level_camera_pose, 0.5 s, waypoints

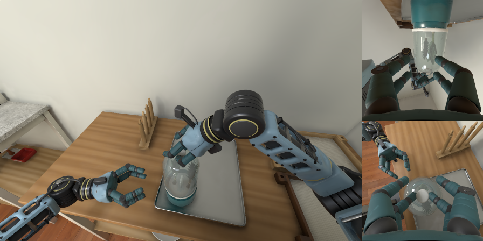R -11 337 260, -55 79 26, 44 0 90, 51, tips 19 -33 131, 19 34 131, -19 19 130, -19 -19 130. L -128 452 214, 99 3 13, -13 0 99, 47, tips 19 31 131, 19 -31 131, -19 -31 131, -19 31 131. Base. Camera 605, 0 66 75, 100 0 0
R497584315445579526544500590051t500500500i500500500m500500500r500500500 L468613304599503513487500599047t500500500i500500500m500500500r500500500 B500500500

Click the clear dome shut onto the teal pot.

R497588315445579526544500590052m500479491r500521491 L468613304599503513487500599046t500500499i500500499m500499500r500501500
